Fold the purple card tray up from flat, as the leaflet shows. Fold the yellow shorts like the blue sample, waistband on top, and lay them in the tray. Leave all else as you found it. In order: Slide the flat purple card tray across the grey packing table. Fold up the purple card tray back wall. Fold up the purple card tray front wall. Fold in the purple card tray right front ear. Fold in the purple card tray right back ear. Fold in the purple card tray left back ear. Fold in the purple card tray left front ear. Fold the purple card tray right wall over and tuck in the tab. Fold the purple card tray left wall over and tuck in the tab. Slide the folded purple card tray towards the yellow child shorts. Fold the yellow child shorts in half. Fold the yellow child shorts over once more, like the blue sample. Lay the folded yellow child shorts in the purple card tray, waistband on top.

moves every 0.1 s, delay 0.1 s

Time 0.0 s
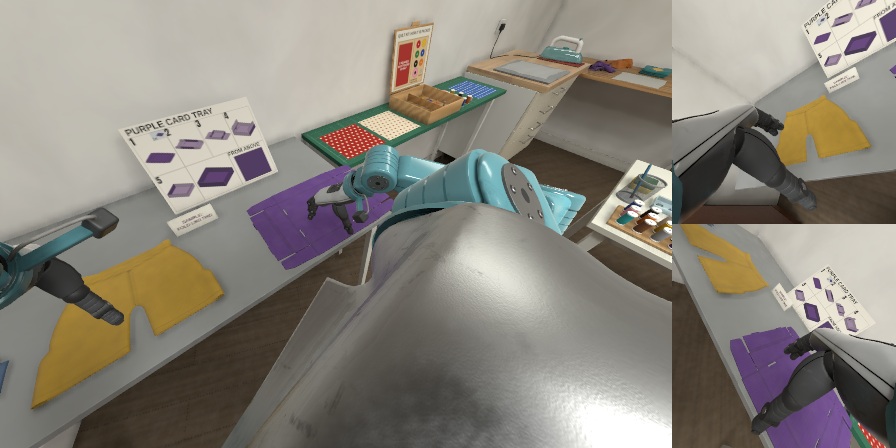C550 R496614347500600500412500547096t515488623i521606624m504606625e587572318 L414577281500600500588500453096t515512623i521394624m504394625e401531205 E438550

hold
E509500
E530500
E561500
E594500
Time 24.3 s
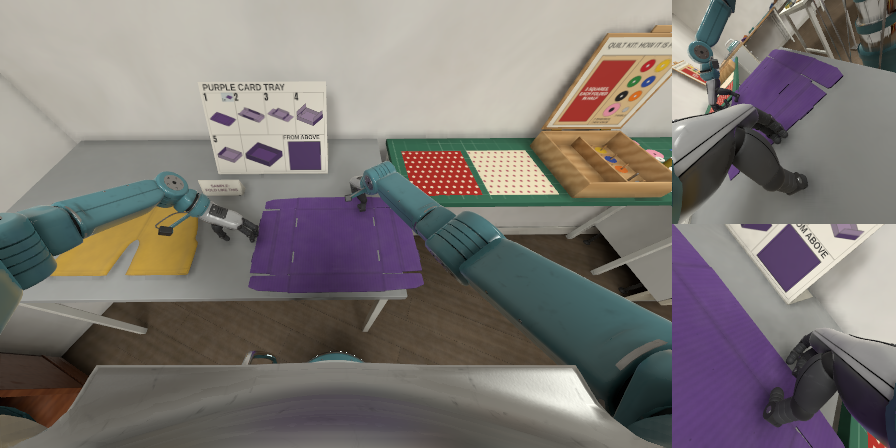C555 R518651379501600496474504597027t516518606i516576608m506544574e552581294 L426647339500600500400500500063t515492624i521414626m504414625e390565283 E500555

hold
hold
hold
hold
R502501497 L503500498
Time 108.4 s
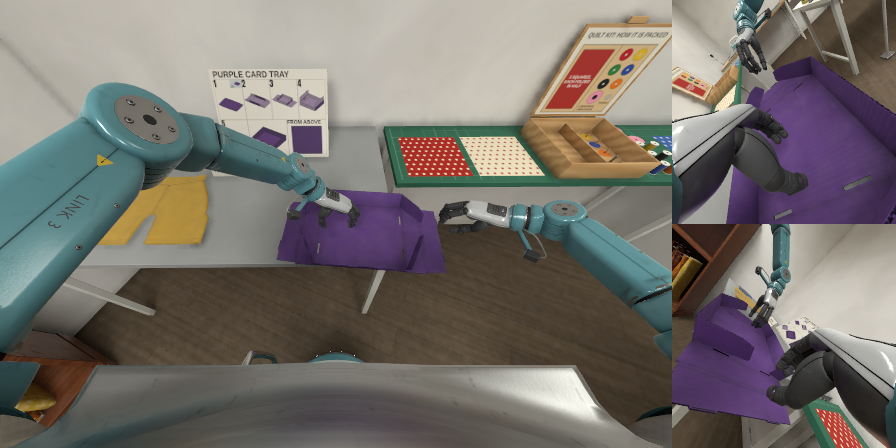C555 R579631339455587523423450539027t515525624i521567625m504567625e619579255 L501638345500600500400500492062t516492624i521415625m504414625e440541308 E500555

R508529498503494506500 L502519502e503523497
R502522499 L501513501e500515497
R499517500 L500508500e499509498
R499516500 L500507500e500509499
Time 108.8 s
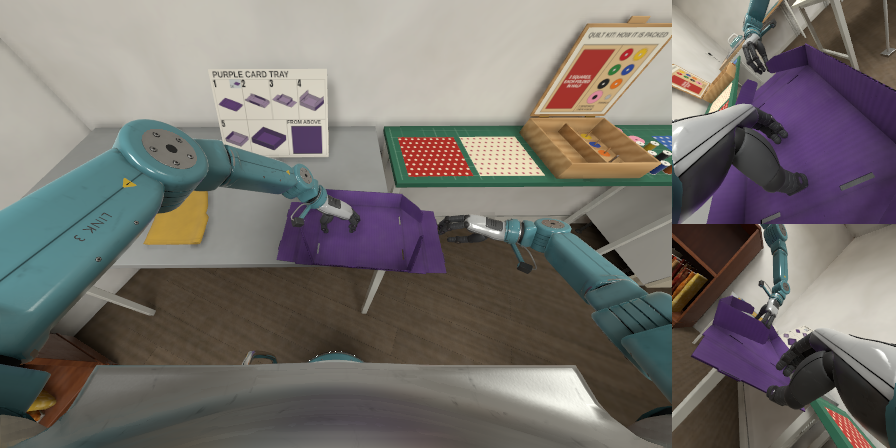C555 R582642339447582523425442532027t515525624i521567625m504567625e610586263 L502646346500600500400500492062t516492624i521415625m504414625e442551307 E500555

R499515500500500500500 L500508500e500509498
R500516500 L500508500e500509498
R499512501 L499507500
Li500499500
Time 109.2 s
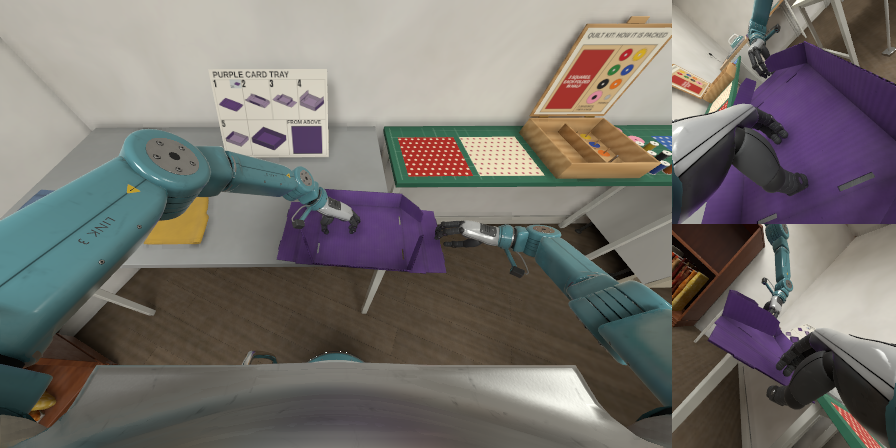C555 R582649339447581523425442532027t515525624i521567625m504567625e605587268 L502647347501600501400501492062t516492624i521415625m505415625e441554307 E500555

Lt499500501m499498501
hold
hold
Lm499497501
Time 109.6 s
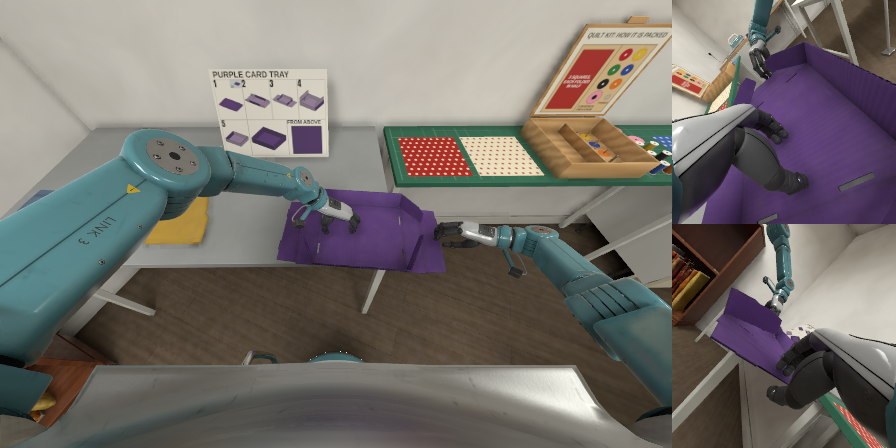C555 R581649339447582523425442532027t515525624i521567625m504567625e603588269 L502647347500600500400500492062t516492624i521415625m504415625e441554307 E500555

Li500499500
R501501502
Lt498501500
Li501499501m499496501
hold
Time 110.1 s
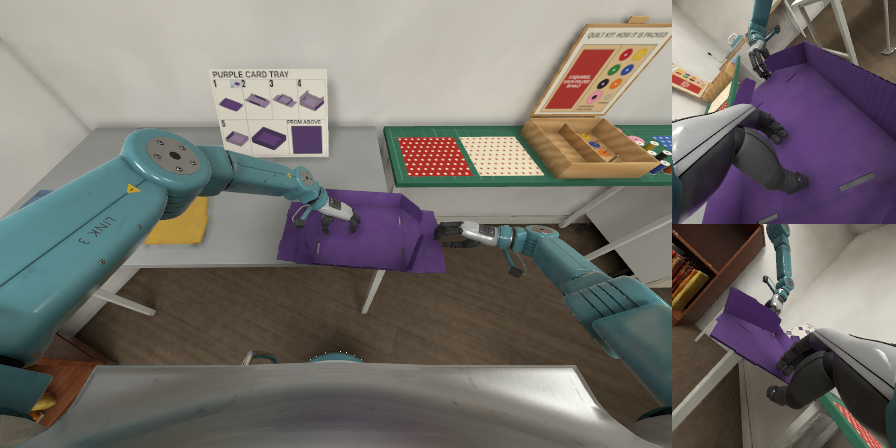C555 R582649339447582523425442532027t515525624i521567625m504567625e603587270 L502647346500600500400500492062t516492625i521414625m504415625e442554307 E500555

hold
R497500501501500502500 L499508499
R494500502502500504500 Li500498500
R492501502502500505500
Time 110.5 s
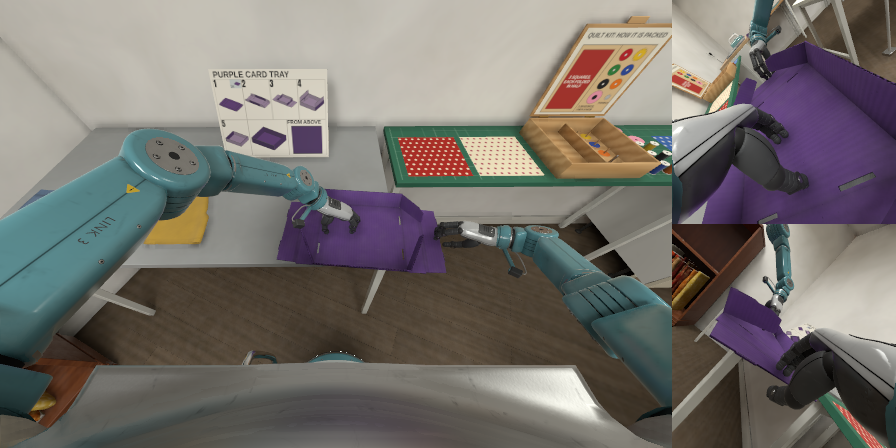C555 R581649339446581523425442532027t515525624i521567625m504567625e603588270 L502647347501600500400501492063t516492625i522414626m504414625e441554307 E500555

R492500502502500505500 Li500498499
R492500502502500505500
R493500502502500505500
R495498502 Lt497501500i499500500m500496501
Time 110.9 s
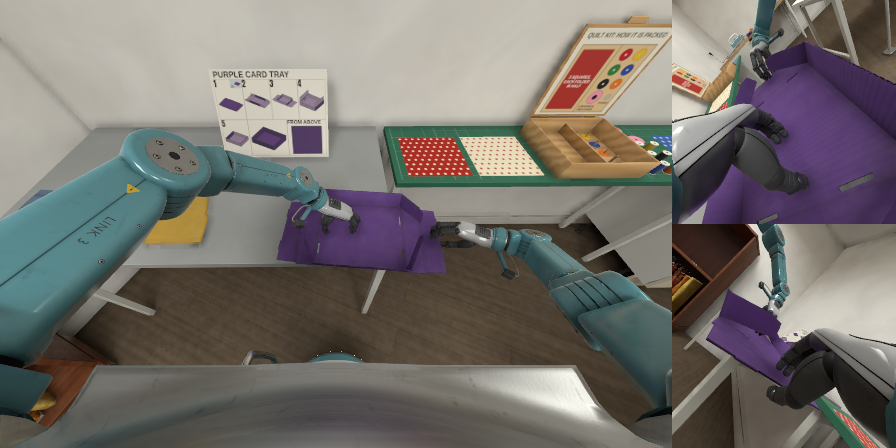C555 R578649340441576526430435530027t515525624i521567625m504567625e599588273 L502647347500600501400500492064t516492625i522413625m504414625e441554307 E500555

R498494502 Li499501500
R501492501
R501490501499499499500t500501501 Lt497501499i500501500
R499488501499498498500
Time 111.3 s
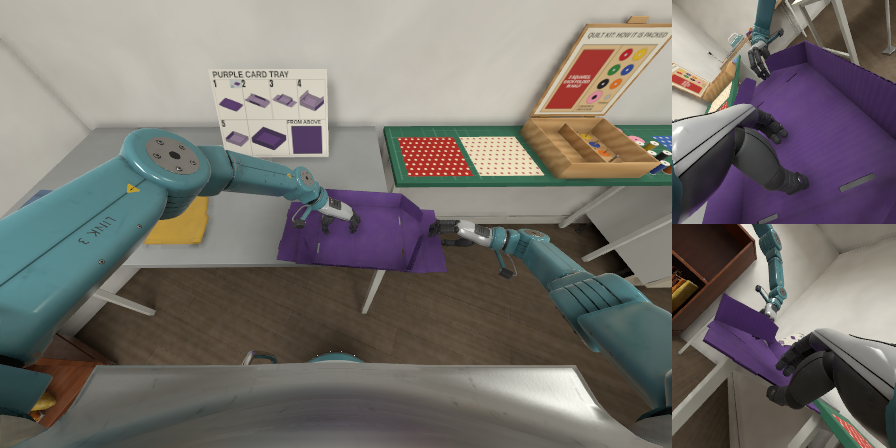C555 R576647340439574527432433529027t515525624i521567625m504567625e600589271 L502647347500600501400500492064t516493625i521413625m504414625e441554307 E500555

R498486501
R497484501500498499500t500502500 Lm500496501
R495483501499498498500t500503499
R493483501499498497500 Lt497500500
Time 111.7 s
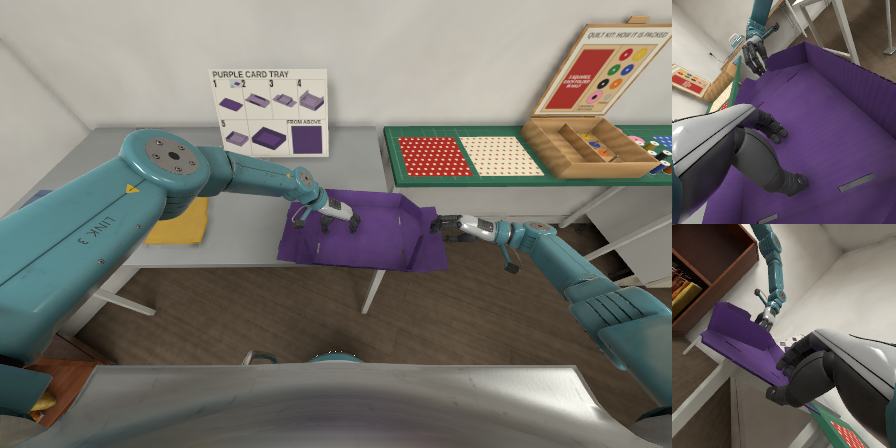C555 R575640340440576524429435528028t515524625i521567625m504567625e606588265 L502647347501600501400501492064t515493624i521414625m504414625e441554307 E500555

R492482502499497497500
R490482502498496497500t501504499
R488483502498496496500e510490499 Li501501500
R487485502499497496500 Lt497500501
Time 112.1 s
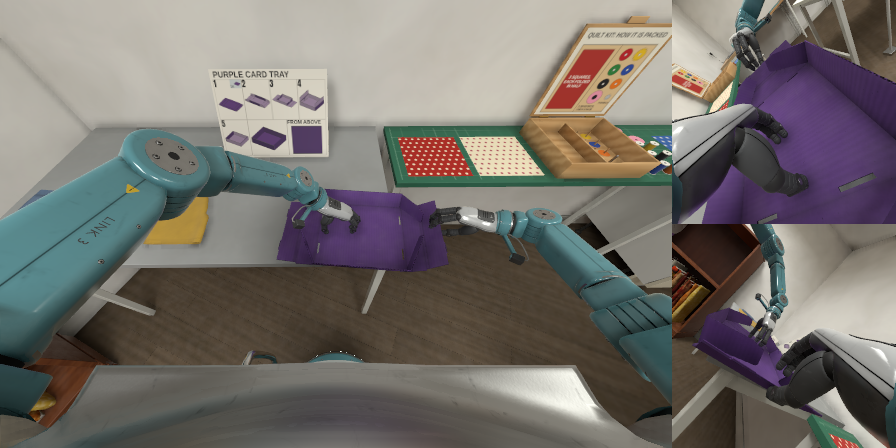C555 R572634340443579520425439526028t515524625i521567625m504567625e609586263 L502647347501600501400501492064t515493624i521414625m504414625e441554307 E500555

R486487502499497496500
R486489503498496496500t501504499 Lt497499501i500501501
R486491503498496495500 Lm501495501
R485493502499497495500 Li499500500
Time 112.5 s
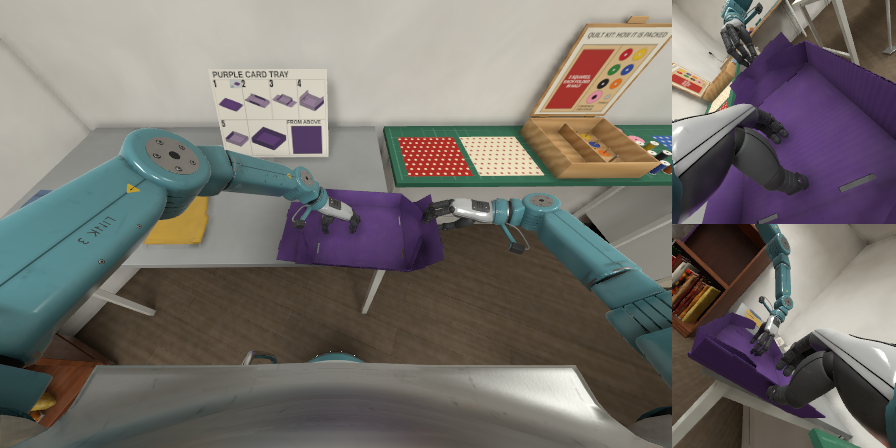C555 R567628341447583516420445523027t515526624i521567625m504567625e612583264 L502647347500600501400500492063t515493625i522414625m504414625e441554307 E500555

R484494502499497495500
R486495502498497496500 Lm500497501
R488496502499497496500
R490498502499498497500 Lt497500499m500498501
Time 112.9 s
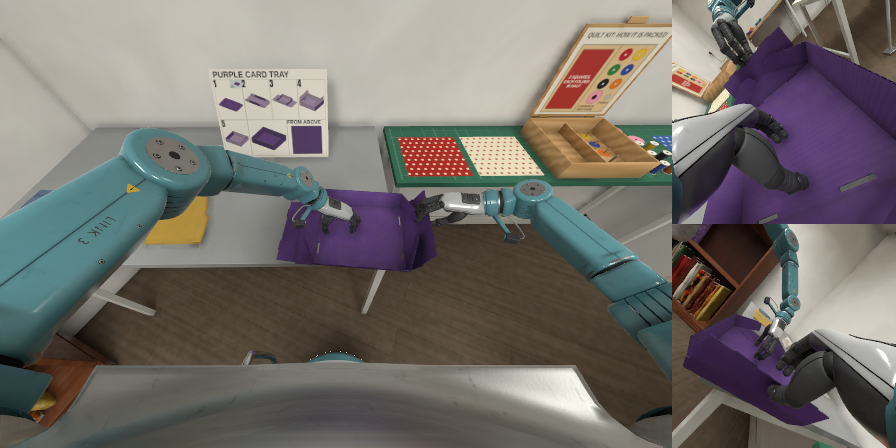C555 R561625341453587512415451521025t515527624i521567625m504567625e612581266 L502647347500600501400500492064t515492625i521414625m505413625e441554307 E500555

R493499502499499498500
Rt500502500
hold
R499501501 Lt497499500m500499501
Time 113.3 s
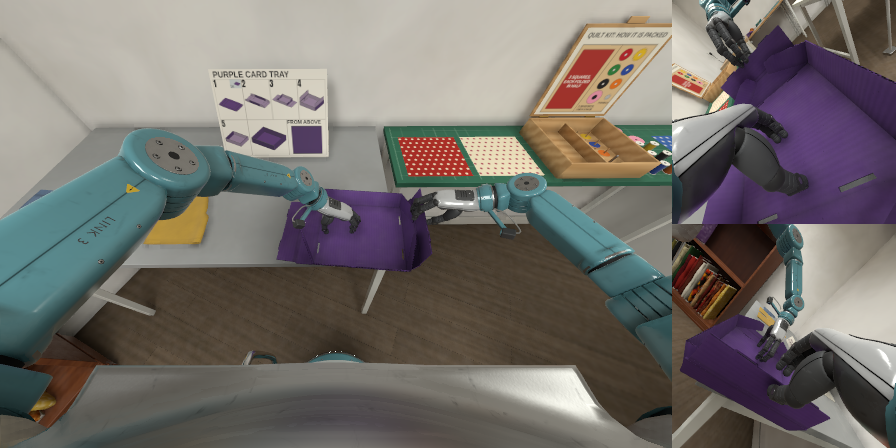C555 R558624341456589510413455519025t515527624i521567625m504567625e612580267 L502647347501600501400501492064t515493624i521415625m504413625e441554307 E500555

Rt500502500
R498501501500499500500 Li501499500m499499501
R495499504500498499500
R490497507500496497500t500502500 Lt497498500
R485496506499495495500
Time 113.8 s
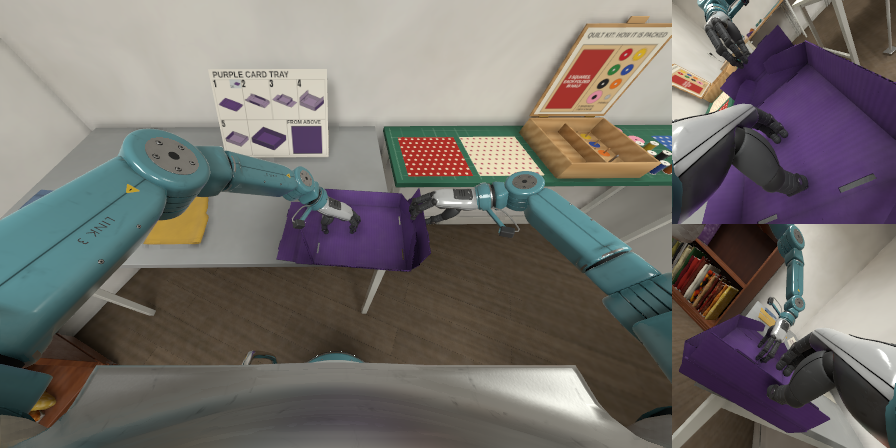C555 R557624342457590509412456518026t515526624i521567625m504567625e611580268 L502647347501600501400501492064t515493624i522414625m504413625e441554307 E500555

R483497504499496495500t500502500 Lm500499501
R483499503499497495500
R483500503499497494500 Li499500500m500500501
R484501502499497494500e495495510
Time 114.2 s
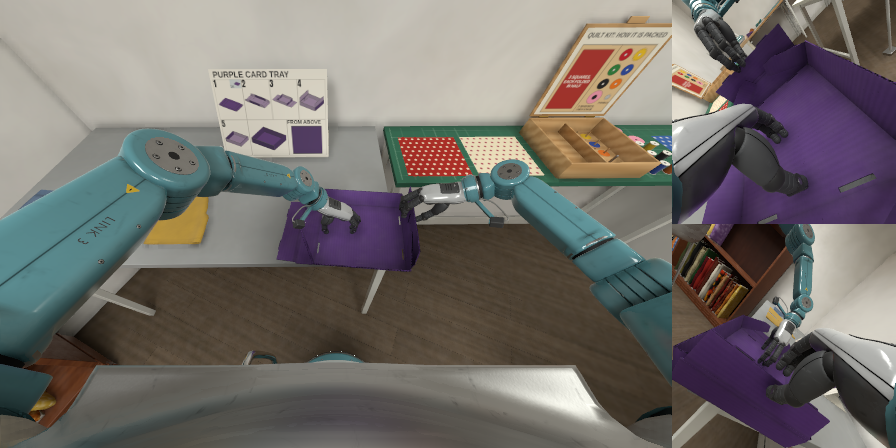C555 R550623343464593505408464512026t516526625i521567625m504567625e608579274 L502647347501600501400501492065t515493624i522414625m504413625e441554307 E500555

R485502502499497495500e495495510
R487504502500497495500t499503499 Lt498497500
R488505502500497494500
R490505502499498495500 Lm500501502
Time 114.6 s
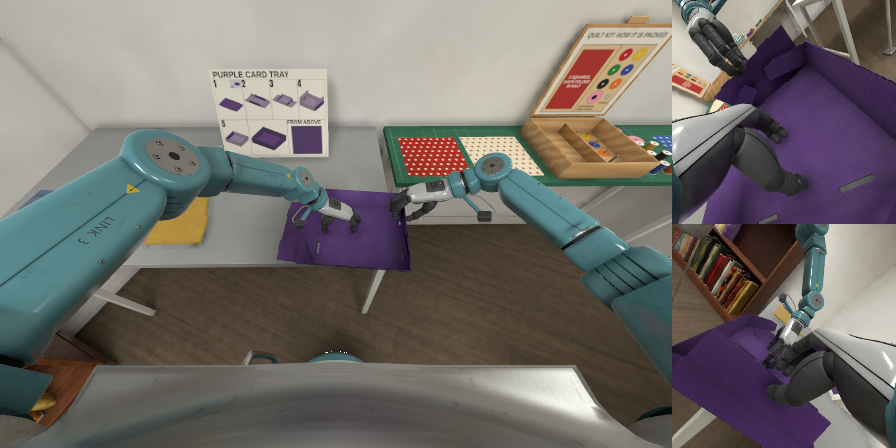C555 R545624343471596503405471509026t516526625i521567625m504567625e606578277 L502647347501600501400501492065t515493624i521414625m504413625e441554307 E500555

R491506502499499496500 Lt498497501
R492506501500499496500t499502500
R494506501500500497500 L498508499499500501500
R496506501499500498500 Lm500500501
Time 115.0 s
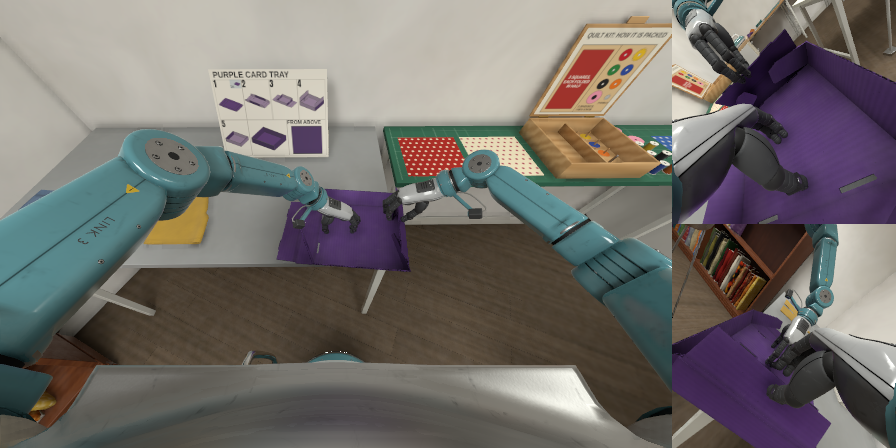C555 R542625344478597502403478507025t515527624i521567625m504567625e604577280 L502647347501600501400501492064t514493625i521414625m504414626e441554307 E500555

R497505501t499501500 Lt499497500
R498504501500500499500
Rt499500500 Lm500501500
R500504501 Lt499497499
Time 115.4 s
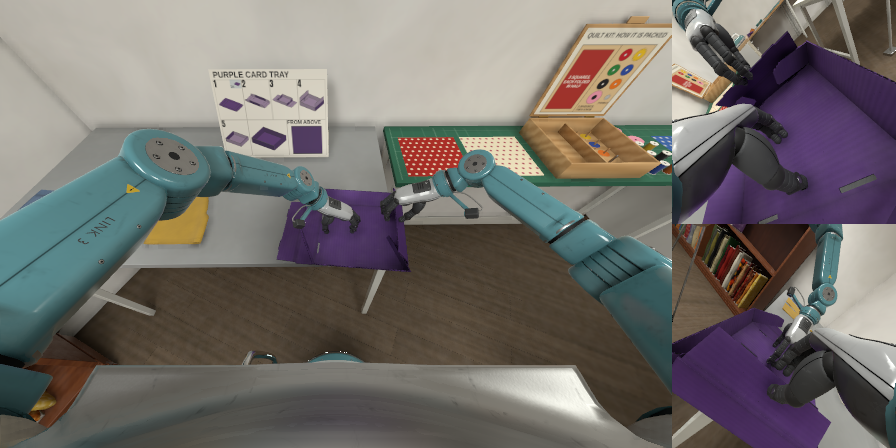C555 R541626344480598502402479508025t515527624i521567625m504567625e603577280 L502647347501600501400501492064t514492625i521414625m504414626e441554307 E500555

hold
R501503501t499499500 Lt500497499
R503502501500500502500
R505501501500500505500 Lt500497500
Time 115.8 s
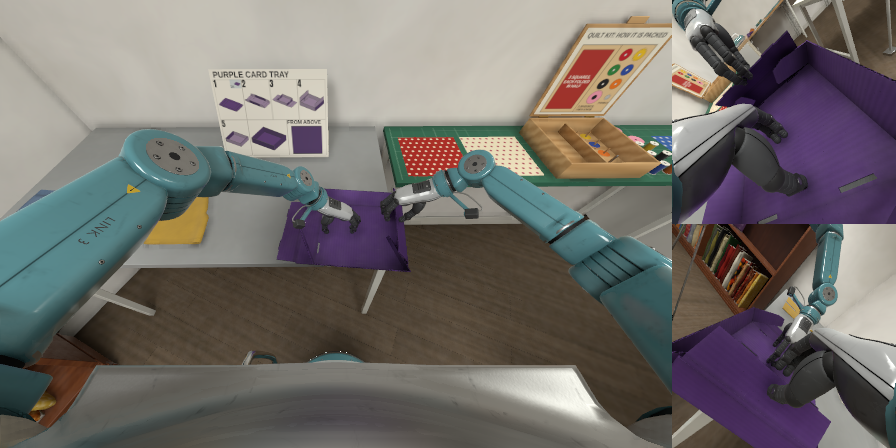C555 R541626344479598502402479507025t515527624i521567625m504567625e604577280 L502647347501600501400501492064t514493624i521414625m504413625e441554307 E500555

R508501500500500506500t499499500
R510500500500500507500
R511500500500500506500
R510500500500500505500 Lm499502501
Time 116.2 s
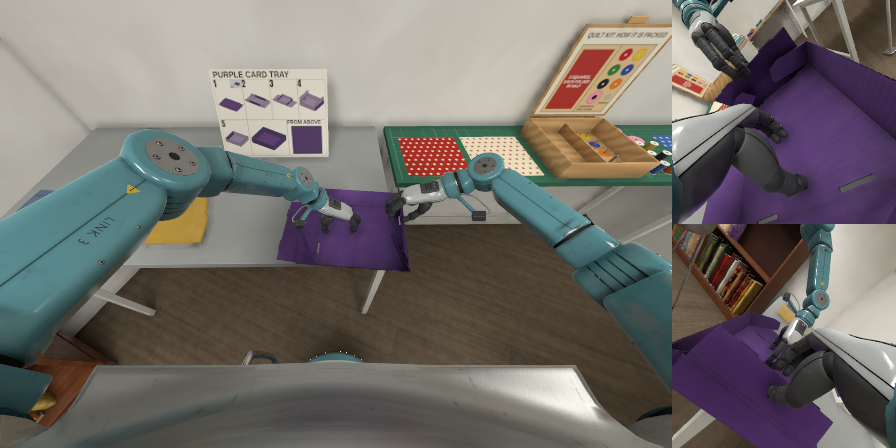C555 R544625343471596503405471507027t514526624i521567625m504567625e605578278 L502647347501600501400501492064t514493624i521414625m504413625e441554307 E500555

R508501500500500504500 Lt501496501
R505501500500500503500
R503501501500500502500
Rt501501501 Lm500502500
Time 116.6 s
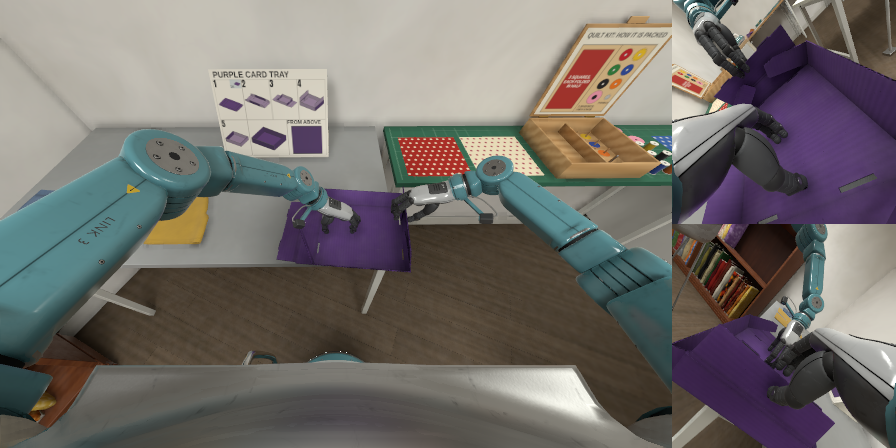C555 R547625343466594503406466507027t514525624i521567625m504567625e606579277 L502647347501600501400501492064t514492624i521414625m504413625e441554307 E500555

hold
Lm500503500
L498507499t501500500i500497500m499499500
L497502499498499499500t501507500i500491500m499492501
